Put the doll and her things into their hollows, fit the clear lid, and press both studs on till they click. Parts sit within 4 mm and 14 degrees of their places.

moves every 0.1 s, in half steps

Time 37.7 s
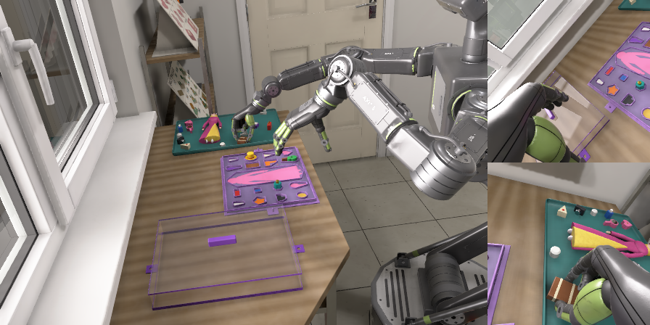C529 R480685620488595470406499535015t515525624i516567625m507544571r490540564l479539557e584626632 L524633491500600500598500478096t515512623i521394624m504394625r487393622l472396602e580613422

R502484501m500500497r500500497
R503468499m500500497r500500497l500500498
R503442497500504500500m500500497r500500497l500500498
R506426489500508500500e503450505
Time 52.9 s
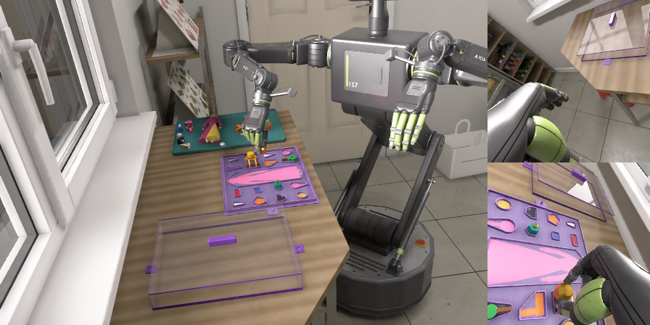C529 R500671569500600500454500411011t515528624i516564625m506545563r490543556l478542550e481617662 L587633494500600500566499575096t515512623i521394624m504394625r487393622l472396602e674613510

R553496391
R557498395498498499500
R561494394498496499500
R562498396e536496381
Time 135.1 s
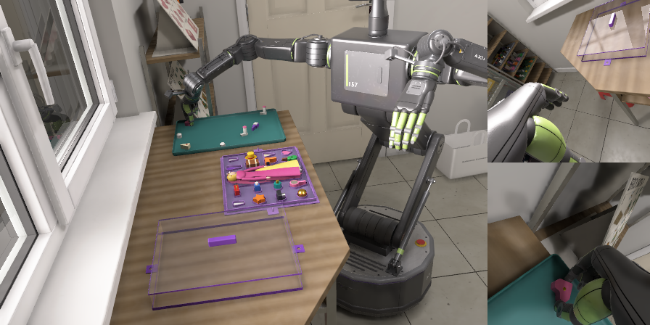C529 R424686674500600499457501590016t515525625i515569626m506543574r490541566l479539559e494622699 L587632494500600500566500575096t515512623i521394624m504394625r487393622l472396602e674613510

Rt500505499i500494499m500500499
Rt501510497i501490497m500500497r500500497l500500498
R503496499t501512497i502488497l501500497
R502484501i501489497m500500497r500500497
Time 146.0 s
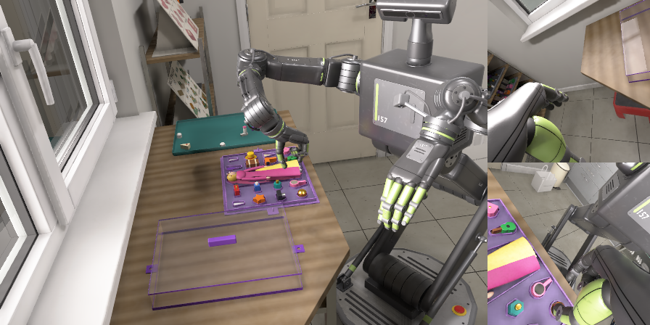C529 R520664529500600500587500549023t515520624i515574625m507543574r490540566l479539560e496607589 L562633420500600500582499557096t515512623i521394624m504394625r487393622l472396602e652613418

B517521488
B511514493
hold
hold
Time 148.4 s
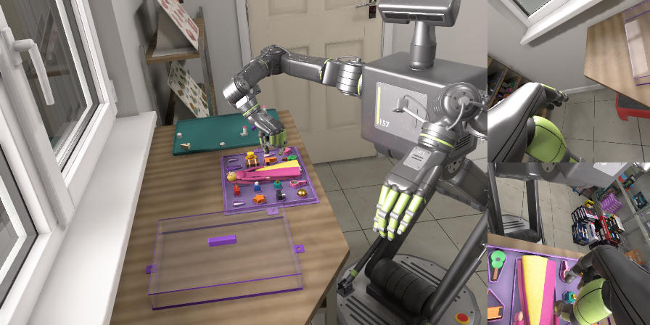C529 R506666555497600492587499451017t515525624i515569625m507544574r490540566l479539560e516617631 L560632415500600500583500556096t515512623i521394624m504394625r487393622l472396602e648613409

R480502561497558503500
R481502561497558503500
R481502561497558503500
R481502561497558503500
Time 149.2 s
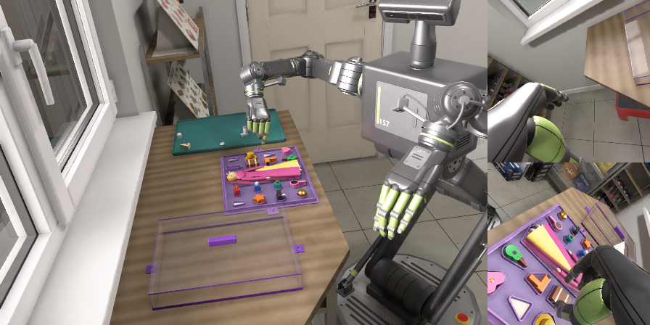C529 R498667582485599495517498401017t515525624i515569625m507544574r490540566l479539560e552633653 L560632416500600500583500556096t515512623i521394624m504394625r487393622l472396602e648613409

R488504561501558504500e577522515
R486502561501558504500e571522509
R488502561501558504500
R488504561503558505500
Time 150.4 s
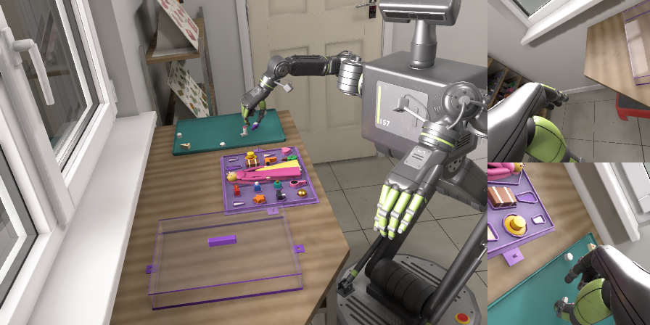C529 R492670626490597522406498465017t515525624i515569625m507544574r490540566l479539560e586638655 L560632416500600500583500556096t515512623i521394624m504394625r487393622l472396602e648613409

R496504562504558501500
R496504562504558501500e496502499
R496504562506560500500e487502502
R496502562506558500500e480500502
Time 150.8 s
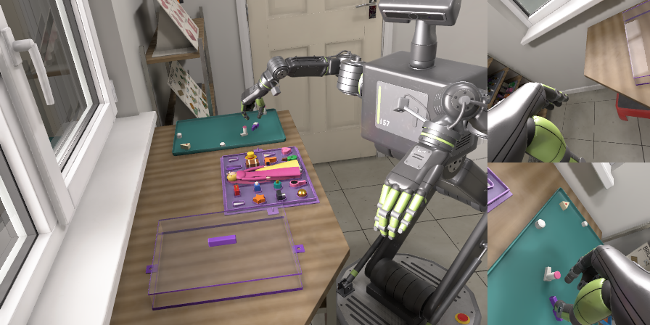C529 R492671639500596527400499503017t515525624i515569625m507544574r490540566l479539560e586638655 L560632416500600500583500556096t515512623i521394624m504394625r487393622l472396602e648613409

R499502559505554497500
R499504552505550497500
R500512542504542499500
R501516530503530499500
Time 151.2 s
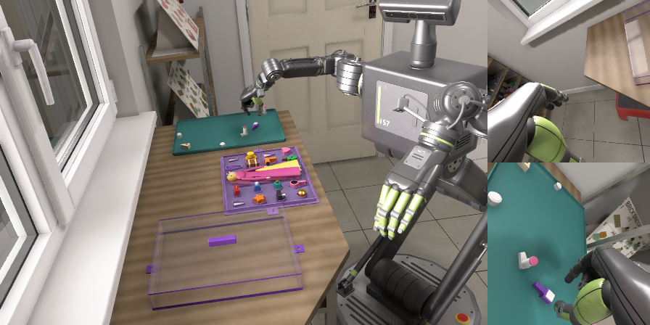C529 R492673649510596527407499537017t515525624i515569625m507544574r490540566l479539560e581637656 L560632416500600500583500556096t515512623i521394624m504394625r487393622l472396602e649613409

R501518517503518499500
R500516506
R500508500
R501500498500500500500
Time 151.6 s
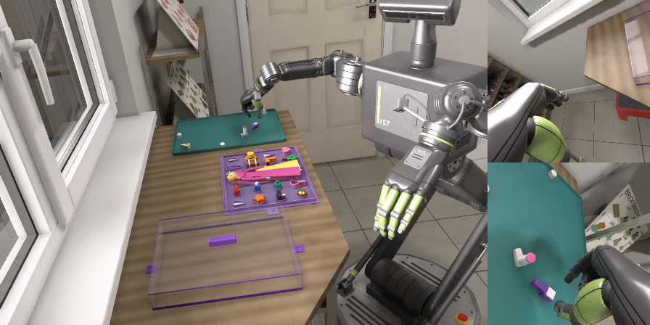C529 R493676651512596527409499542017t515525624i515569625m507544574r490540566l479539560e581636656 L560632416500600500583500556096t515512623i521394624m504394625r487393622l472396602e649613409

hold
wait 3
R499500497
R497500495
hold
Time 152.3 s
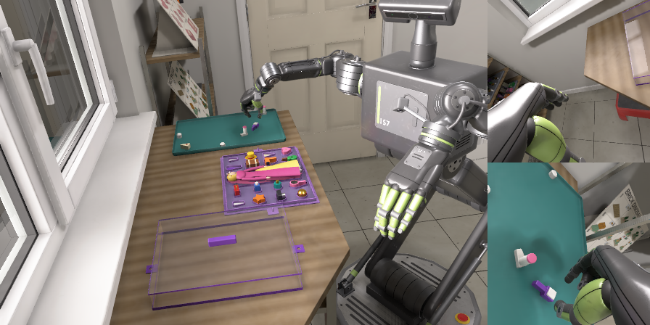C529 R492676651512596527409499542017t515525624i515569625m507544574r490540566l479539560e580636656 L560632416500600500583500556096t515512623i521394624m504394625r487393622l472396602e649613409

hold
hold
R500514500
R499530502e503514497
R499538502
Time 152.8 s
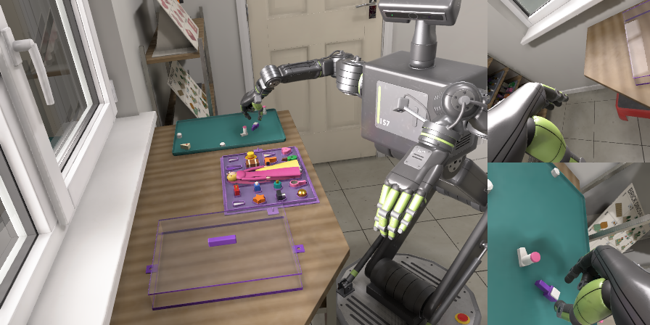C529 R492680651512596527409499542017t515525624i515569625m507544574r490540566l479539560e581638655 L560632416500600500583500556096t515512623i521394624m504394625r487393622l472396602e649613409

R500538500i500499500
R500526500t500504499i500496499l500500499
R501514498t500504500i500496500l501500500
R501506498i500496500
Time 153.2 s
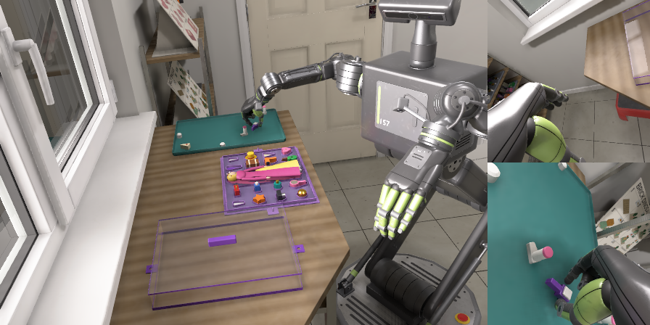C529 R492686651512596527409499542012t515528624i516566625m507544574r490540566l479539559e581639655 L560632416500600500583500556096t515512623i521394624m504394625r487393622l472396602e648613409

Rt500502501
Rt500503500i500496500
Rt500504500i500496500
Rt499504500i500496500
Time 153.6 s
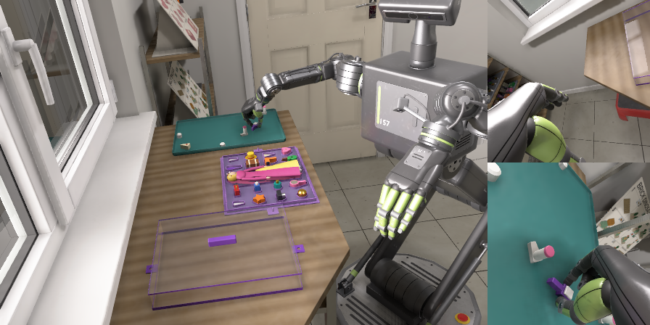C529 R492686651512596527409499542008t516531624i516562625m507544574r490540566l479539559e581639655 L560632416500600500583500556096t515512623i521394624m504394625r487393622l472396602e648613409

Rt500499500i500499500
Rt500503499i500496499
Rt501508497i501492497m500500497r500500497l500500498
Rt501512497i502489497
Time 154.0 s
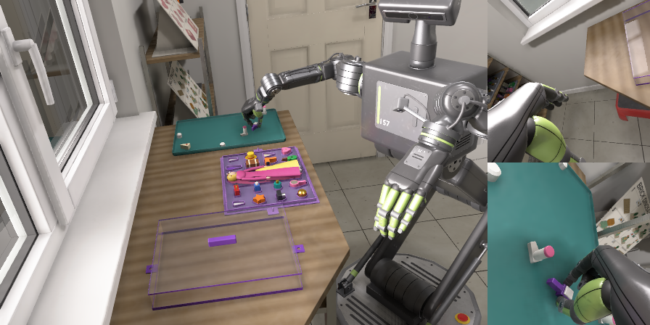C529 R492686651512596527409499542006t515531624i515561625m507544573r490540565l479539559e581639655 L560632416500600500583500556096t515512623i521394624m504394625r487393622l472396602e648613409

R499496497m500500497r500500497l500500497
R499484497m500500497r500500497
R499468497i501490496m500500497l501500498
R499446496501498498500m500500497r500500497l501501498
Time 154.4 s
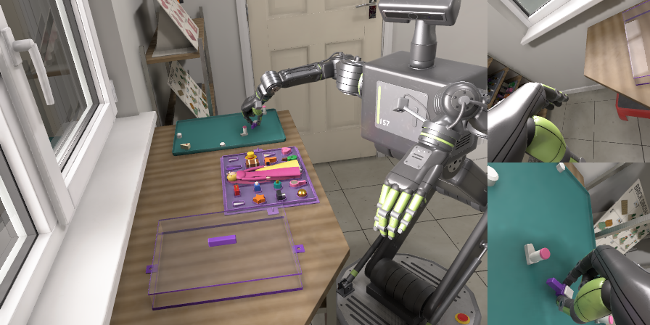C529 R492683651512596527409499542005t515532624i516560625m507544569r491540561l479539556e581638655 L560632416500600500583500556096t515512623i521394624m504394625r487393622l472396602e648613409

R498430487501490498500e495490503
R491442459500470500500m500500497r499500497l500500498e496496501
R483468431500450500500e497498501
R481486420500442500500m500500497r500501498l500500498e496498501
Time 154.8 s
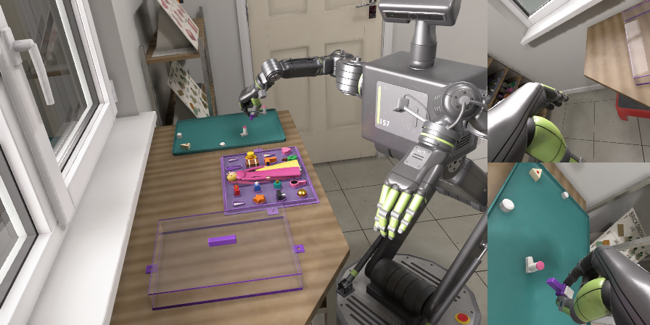C529 R490672643506595529402500522005t515532624i516560625m507544566r490540558l479540553e580636656 L560632416500600500583500556096t515512623i521394624m504394625r487393622l472396602e648613409

R480496415500438500500e493494502
R481500418500438500500m500501497r500501499e489496501
R481500418500438500500r499501499l500501499e485498501
R479498417499438502500e477494501
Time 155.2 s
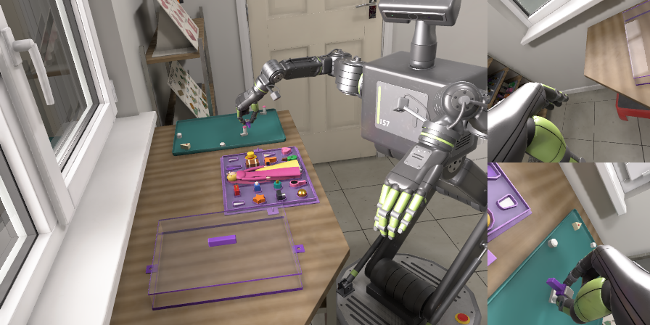C529 R486671625492595530403499475006t515532624i516560625m507545563r490541557l479540552e577635656 L560632416500600500583500556096t515512623i521394624m504394625r487393622l472396602e648613409

R481498420498440499500e468494500
R481498418498438499500r500501499l500501499e464492501
R481500420500438500500e460490501
R480500422500438500500e450490498
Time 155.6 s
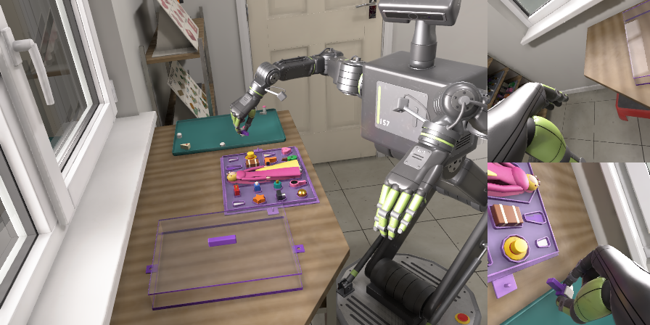C529 R481671607479595523424499434006t515532624i516560625m507545562r490542556l478542551e569633656 L560632416500600500583500556096t515512623i521394624m504394625r487393622l472396602e648613409

R478498421498438499500e444490496
R479498419498438499500e436490491
R480500422499438502500
R481498420499438502500
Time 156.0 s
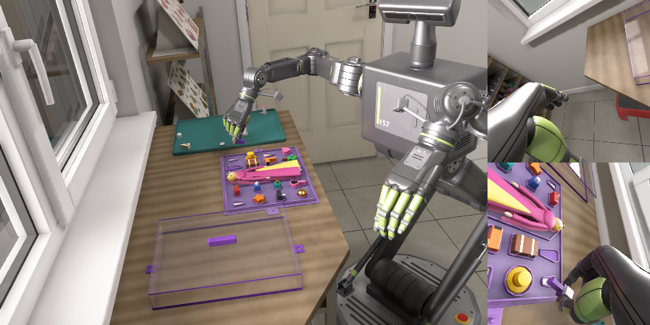C529 R476671590471595511462499407006t515532624i516560625m507545562r490542556l478542551e555631654 L560632416500600500583500556096t515512623i521394624m504394625r487393622l472396602e648613409

R480500422500440500500
R480508428500444500500
R484520440500452500500
R491536465500470500500
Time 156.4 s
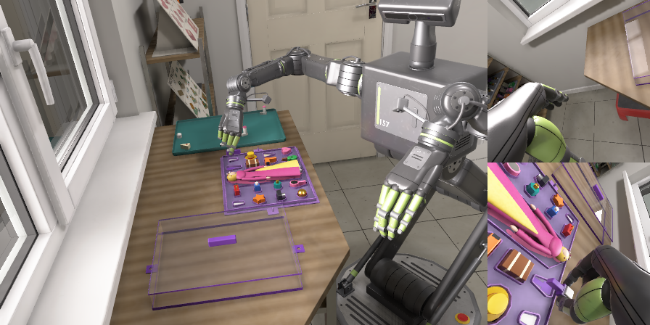C529 R472673574469595499502499400006t515532624i516560625m507545562r490542556l478542551e538626648 L560632416500600500583500556096t515512623i521394624m504394625r487393622l472396602e648613409

R496544486499488502500
R501534496
R502518501
R502508501500500500500
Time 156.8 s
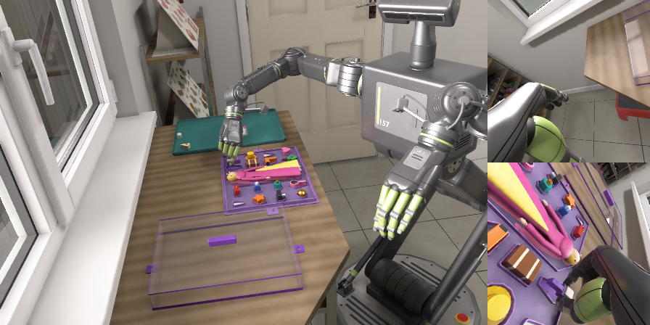C529 R471681572468595497508499400006t515532624i516560625m507545562r490542556l478542551e536625647 L560632416500600500583500556096t515512623i521394624m504394625r487393622l472396602e648613409

hold
hold
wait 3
R502496501
R504496501
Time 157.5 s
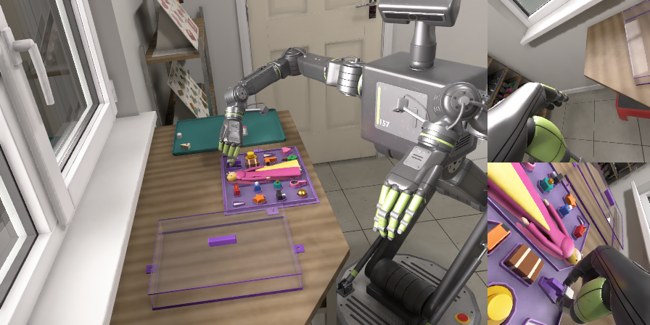C529 R471681572469595497508499400006t515532624i516560625m507545562r490542556l478542551e536625647 L560632416500600500583500556096t515512623i521394624m504394625r487393622l472396602e648613409

hold
hold
hold
R500502500
R500506500500502500500
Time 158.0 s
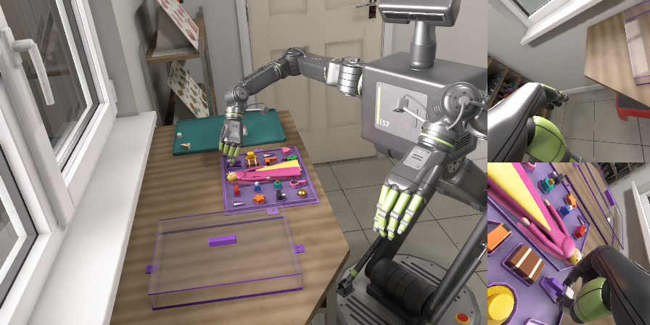C529 R471682572469595497508499400006t515532624i516560625m507545562r490542556l478542551e536626647 L560632416500600500583500556096t515512623i521394624m504394625r487393622l472396602e648613409

R502508501
R503508499
R501508498
R500506500t501508497i501493498r500501500
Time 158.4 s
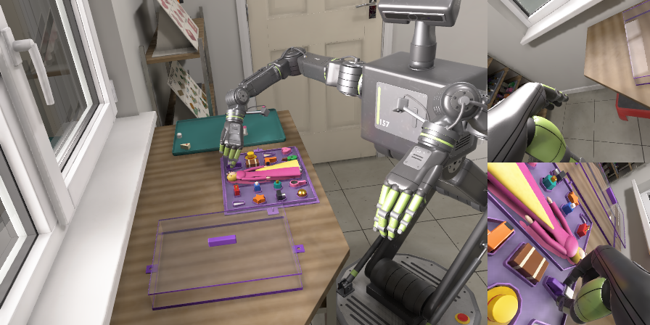C529 R471684572469595497507499400006t515532624i516560625m507545562r490542556l478542551e536625647 L560632416500600500583500556096t515512623i521394624m504394625r487393622l472396602e648613409

Rt500503499i500498499r500501500
R502502501t500499500i500501500r500499500
Rt500497500i500503500r500499500
Rt500495500i500504500
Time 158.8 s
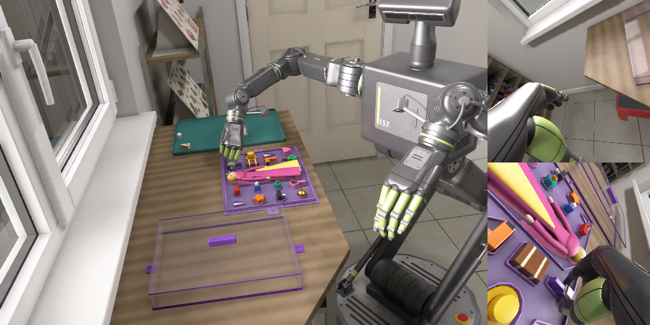C529 R471684572469595497507499400009t515530624i515563625m507545562r490542556l478542551e536625647 L560632416500600500583500556096t515512623i521394624m504394625r487393622l472396602e648613409

hold
hold
Rt500498500i500501500m500499505r500499502l500499501
R501494498i500501500m500499506r500499506l500498505
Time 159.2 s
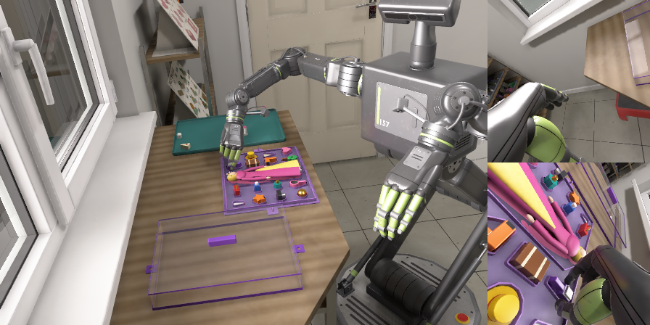C529 R471684572469595497507499400014t515527624i515566625m507544565r490541557l478541551e536625647 L560632416500600500583500556096t515512623i521394624m504394625r487393622l472396602e648613409

R501484498i500502500m499500506r500499505l500499504
R500470500500502500500m499501504l501499506
R500448506501506498500m500501503r500500502
R503436516499510497500m500500502r500500502l501499503
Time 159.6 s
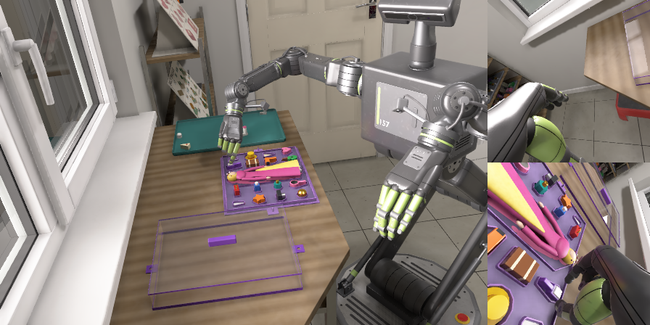C529 R471676573469595498504499400016t515526624i515568625m506545570r490541562l479539558e537625648 L560632416500600500583500556096t515512623i521394624m504394625r487393622l472396602e648613409

R508450539499528496500m500500502r500500502l500500502e537518517
R511472563499548491500t500499500i500501500m500499504r500500503
R511488573498556489500t500504500i500497500m500499502
R512496576498558489500t500501500i500499500m500499502
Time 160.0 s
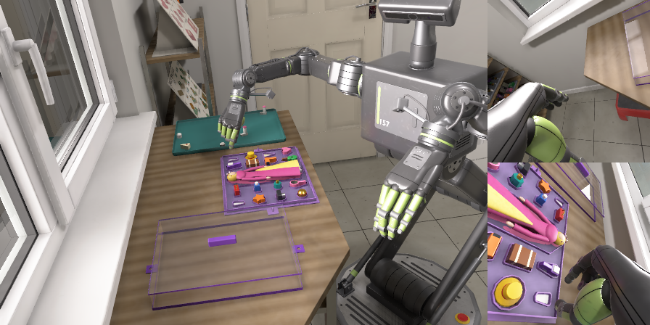C529 R474671587476597506470498405013t515527624i516567625m506544573r490541565l478539559e548629652 L560632416500600500583500556096t515512623i521394624m504394625r487393622l472396602e648613409

R512498576497558491500t500503500i500497500
R512500578497558491500t500498500i500501500e557514513
R511498575495556490500t500503499i500497499e552516509
R511498575492558491500t500499500i499500500
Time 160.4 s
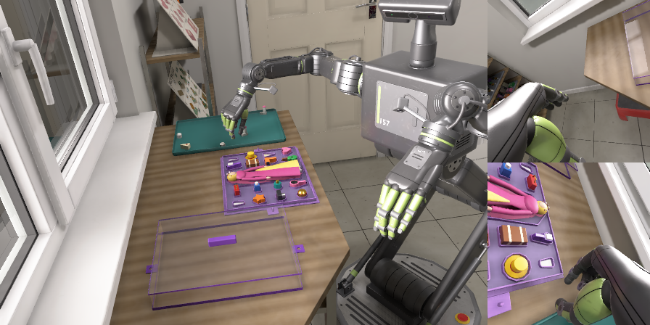C529 R477671604487599509432498427011t515529623i516566625m506543574r490541565l478539560e561632655 L560632416500600500583500556096t515512623i521394624m504394625r487393622l472396602e649613409

R512500578492558491500
R512498578492558493500t500498501
R510498577491556495500e546508503
R510498577491556495500e542510501
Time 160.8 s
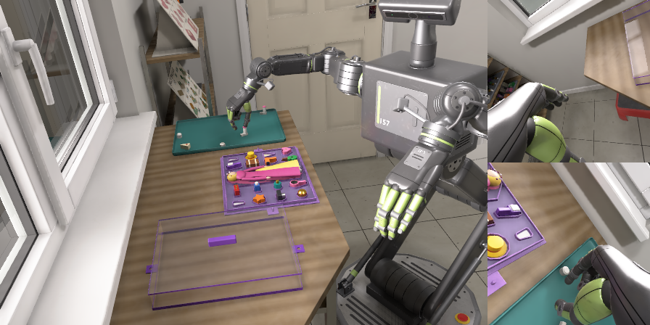C529 R480671621496600505408498462014t515527624i515567625m506543574r490541565l478539560e572633656 L560632416500600500583500556096t515512623i521394624m504394625r487393622l472396602e649613409

R509498573492554497500e536508499
R509500566492550497500
R509504554494540498500
R507510541496530499500
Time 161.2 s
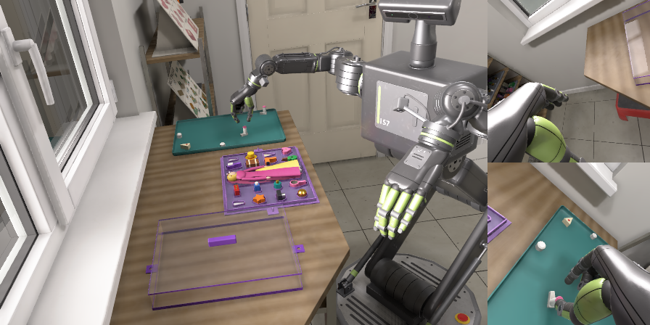C529 R482672636499600500400499498014t515527624i515567625m506543574r490541565l478539560e580634656 L560632416500600500583500556096t515512623i521394624m504394625r487393622l472396602e649613409

R502512524496518499500
R501512511498508499500
R499508502
hold
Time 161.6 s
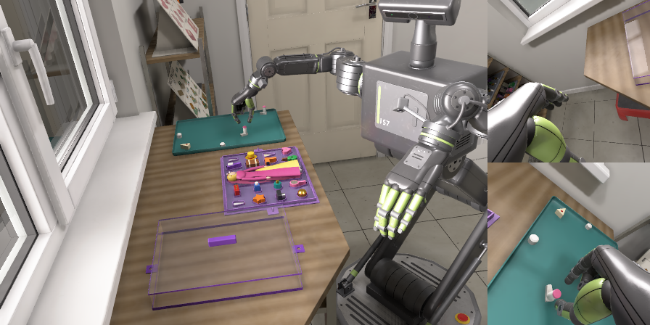C529 R482674637499600499400499502014t515527624i515567625m506543574r490541565l478539560e581634656 L560632416500600500583500556096t515512623i521394624m504394625r487393622l472396602e649613409

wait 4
R499498497
hold
R499500497
hold
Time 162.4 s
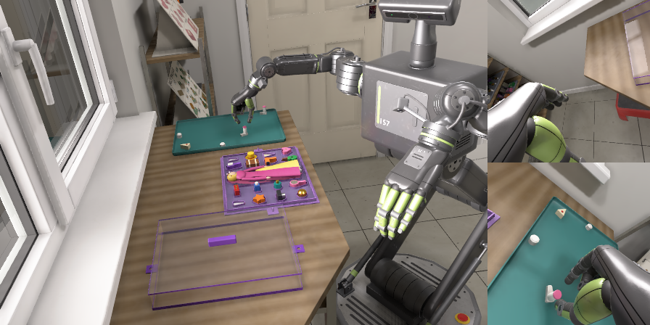C529 R482675637499600499400499501014t515527624i515567625m506543574r490541565l478539560e580634656 L560632416500600500583500556096t515512623i521394624m504394625r487393622l472396602e649613409

R499498497
R499500497
R500512500
R502526501
R502532501
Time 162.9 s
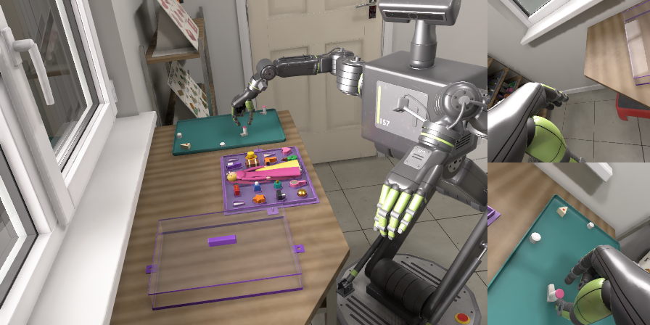C529 R482677637499600499400499501014t515527624i515567625m506543574r490541565l478539560e581635656 L560632416500600500583500556096t515512623i521394624m504394625r487393622l472396602e649613409

R501530498t500501500i500499500e501510498
R499522497t500505499i501496499m500500499e501512498
R499512497t500505500i500496500m500501500
R501504498t500504500
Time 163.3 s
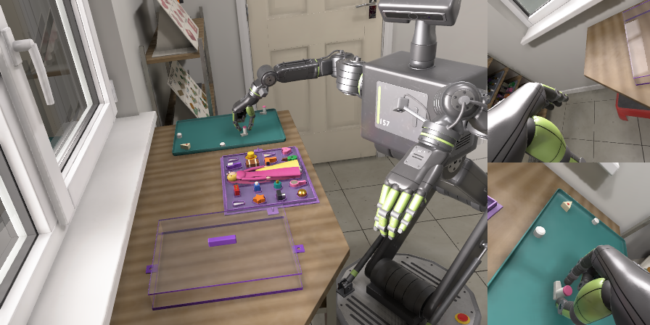C529 R482683637499600499400499501009t515530624i515564625m506543573r490541565l478539560e581636656 L560632416500600500583500556096t515512623i521394624m504394625r487393622l472396602e648613409

Rt500503501i500498501m500500501
Rt500504500i501496500
Rt500504500i501495500
Rt500505500i501495500
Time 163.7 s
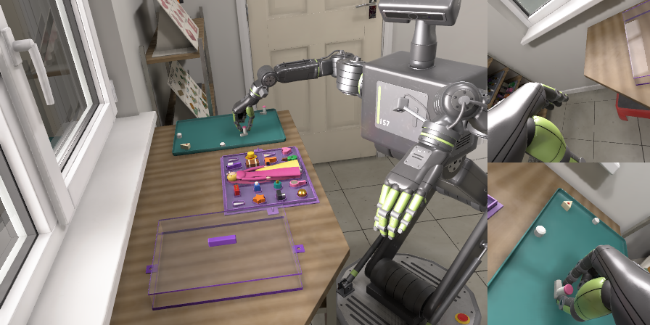C529 R482683637499600499400499501003t515534625i516561626m506544574r490541565l478539560e581636656 L560632416500600500583500556096t515512623i521394624m504394625r487393622l472396602e648613409

Rt500502499i500499499
Rt500506498i500495498m500500499r500500499l501500499
Rt501510496i501491496m500500497r500500497l501500497
Rt501511496i502489496
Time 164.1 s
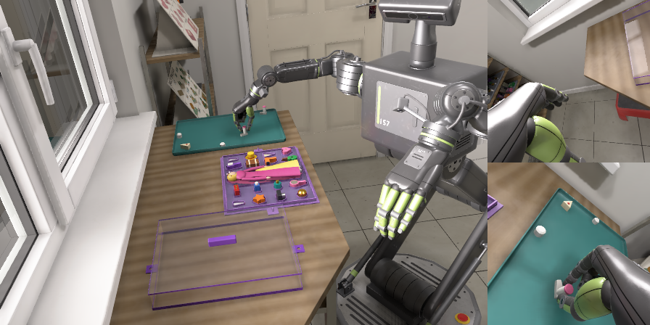C529 R482683637499600499400499501001t515535624i516560625m507544573r490541564l479539558e581636656 L560632416500600500583500556096t515512623i521394624m504394625r487393622l472396602e648613409

R498496499m500500497r500500497l500500497
R498486499m500500497r500500497l500500498
R499470497i501490497m500500497l500500498
R500446494500498500500t501510497m500500497r500500497l501501498
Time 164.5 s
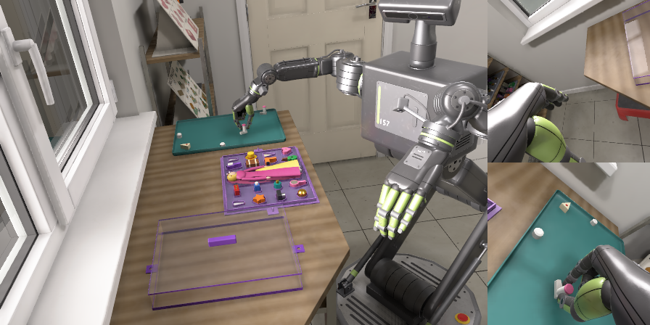C529 R482680637499600499400499501001t515536624i516560625m507544569r490540561l479540555e581635656 L560632416500600500583500556096t515512623i521394624m504394625r487393622l472396602e648613409

R499430485500492500500e491488503
R498442455500472500500m500500497r500501497l500501498e480494502
R496466425500452500500e472498501
R494486411500442500500m500500497l500500498e462498500
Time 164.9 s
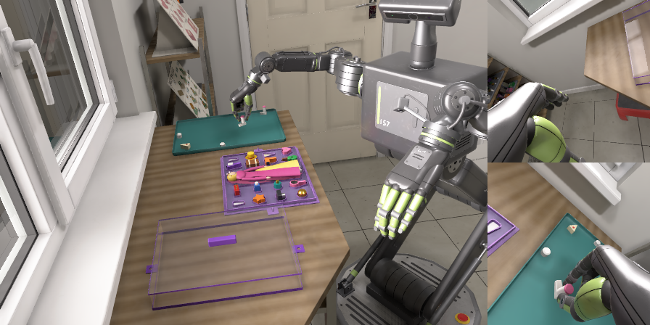C529 R482668628499600499402499481001t515536624i516560625m507544566r491541558l479541553e577634656 L560632416500600500583500556096t515512623i521394624m504394625r487393622l472396602e648613409

R493496407501440498500m500500497r499501499l500501498e456500500
R493500407500440500500
R496500406500440500500
R495498408500440500500m500501499r500501499
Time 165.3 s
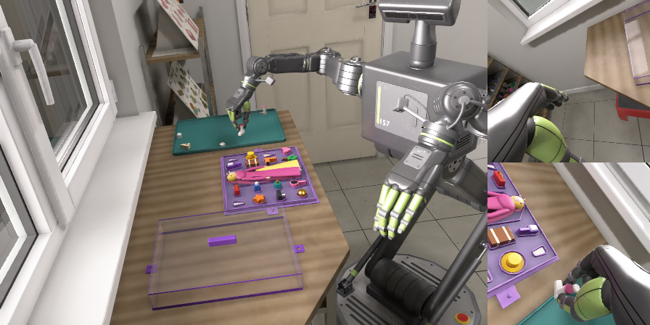C529 R481668608499600500420499440001t515536624i516560625m507544563r490542557l478542551e566633656 L560632416500600500583500556096t515512623i521394624m504394625r487393622l472396602e648613409

R495498408498440499500
R495498408498440499500e424492483
R495500408500440500500
R495498408500440500500
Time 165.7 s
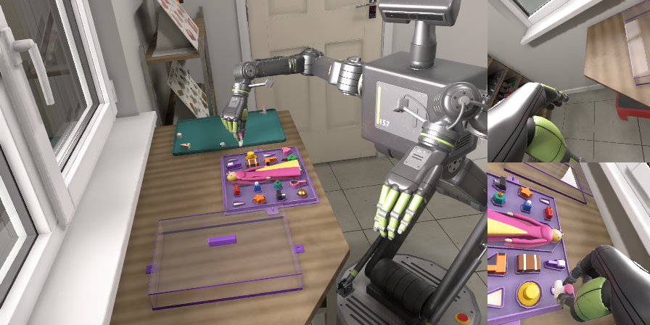C529 R479668588499600500455499411002t515536624i516560625m507545563r490543556l478542551e549630653 L560632416500600500583500556096t515512623i521394624m504394625r487393622l472396602e648613409

R495498408500442500500
R495498408498440499500
R495498408498440499500
R495498408499440502500
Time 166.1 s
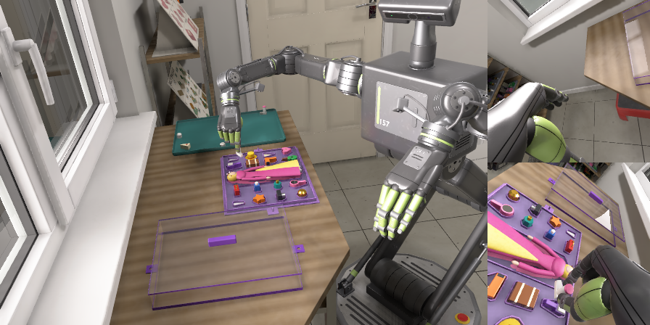C529 R478668568500600499498499400002t515536624i516560625m507545563r490543556l478542551e530623643 L560632416500600500583500556096t515512623i521394624m504394625r487393622l472396602e648613409

R497500408499440502500
R497498408500440500500
R497498408500440500500
R497498408500440500500e431474399
